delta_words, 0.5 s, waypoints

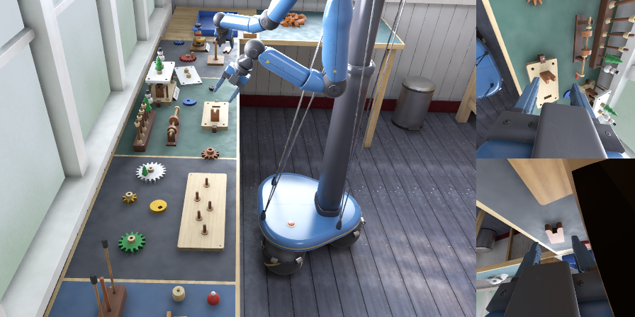R -37 901 2301, 13 82 56, -97 0 23, 60. L -29 781 1482, -49 87 8, -84 -49 24, 60. Base. Camera 1774, 2 59 80, 100 -3 0

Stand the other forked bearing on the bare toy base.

R right 5 down 33 away 24 tipaway 0 L away 1 B500500500
